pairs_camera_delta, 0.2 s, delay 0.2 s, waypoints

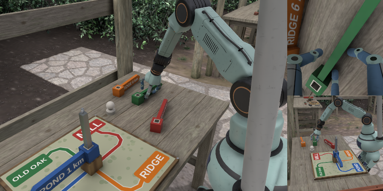R 24 -21 1298, -27 68 68, 73 61 -32, 65, tips 0 -40 146, 35 20 147, -35 20 147. Base. Camera 1434, 1 -85 -52

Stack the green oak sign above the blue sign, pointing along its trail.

position x=+0 y=-1 z=+0 rotation rx=-0.4 ry=-0.1 rz=+0.1 grip=-27 thumb thumb_x=+0 thumb_y=+31 thumb_z=-2 index index_x=-5 index_y=-3 index_z=+0 middle middle_x=+6 middle_y=-3 middle_z=+0 | base forward=+0 left=+0 turn_left=+0.0
